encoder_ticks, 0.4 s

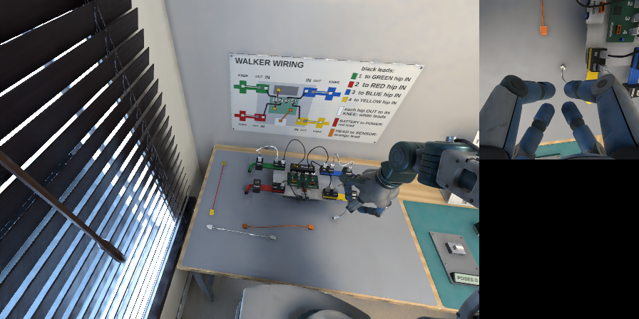R joints 84 -90 10 118 -4 42 50, 445 -109 192, 16 7 -99, 74 -67 7, 19, tips 0 -20 157, 22 0 157, 0 18 158, -22 0 158. Torso joints 578. Base. Camera 17 178 806, 65 13 -75, 19 -98 0
3005,1028,2167,3389,1999,2529,2622,19,0,-20,157,22,0,157,0,18,158,-22,0,158,578,0,0,2048

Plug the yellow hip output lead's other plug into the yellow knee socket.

3060,1027,2140,3479,1954,2388,3043,20,0,-20,157,22,0,157,0,18,158,-22,0,157,578,0,0,2048
